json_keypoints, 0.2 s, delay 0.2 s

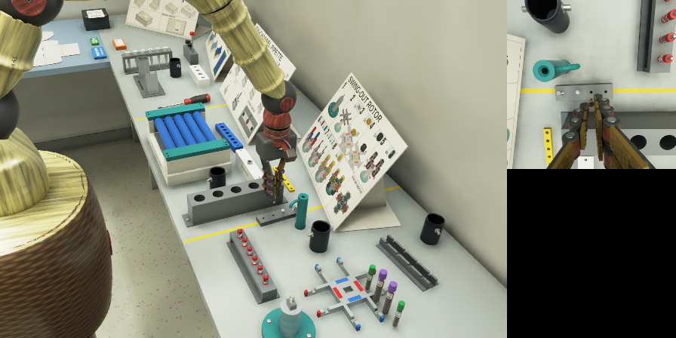R 634 51 94, 1 0 -100, -100 -5 -1, 8. Base. Camera 205 -851 886, 31 75 -59, 93 -36 3
{"arm": {"points": [633.2, 50.7, 214.1, 647.7, 51.5, 94.2, 620.1, 50.0, 94.0]}, "base": [0.0, 0.0, 0.000]}

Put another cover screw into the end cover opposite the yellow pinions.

{"arm": {"points": [600.5, 84.7, 298.6, 612.5, 88.4, 178.6, 588.5, 80.8, 178.7]}, "base": [0.0, 0.1, 0.000]}
